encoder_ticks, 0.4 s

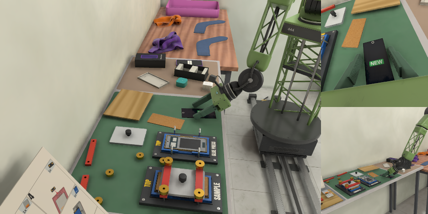R joints -8 62 92 -103 42 -33, 1062 -13 833, 56 -58 -60, -72 -70 0, 70. Torso joints 708. Base. Camera 1780 542 1470, -57 -60 -57, -73 69 0
1954,2755,3090,872,2524,1678,70,708,0,0,2048

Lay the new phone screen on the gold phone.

1955,2755,3091,867,2518,1678,60,708,0,0,2048
